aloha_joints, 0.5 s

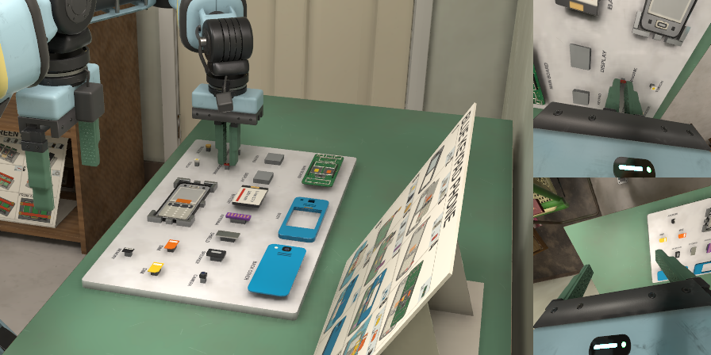R joints 150 48 -89 123 -63 97 -103, 387 -191 1018, 0 0 -100, 0 100 0, 110. L joints 129 65 -101 123 -91 84 -32, 432 300 833, 0 0 -100, -100 0 0, 9. Torso joints 327. Base. Camera 832 -1027 1468, -22 87 -44, 97 25 1
[2.252, 1.139, -1.767, 2.150, -1.580, 1.468, -0.560, 0.09, 2.619, 0.842, -1.557, 2.152, -1.094, 1.701, -1.798, 1.00, 0.327, 0.000, 0.000, 0.000]

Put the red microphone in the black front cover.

[2.273, 1.103, -1.739, 2.166, -1.546, 1.498, -0.510, 0.08, 2.619, 0.843, -1.557, 2.151, -1.094, 1.701, -1.799, 1.00, 0.327, 0.000, 0.000, 0.000]
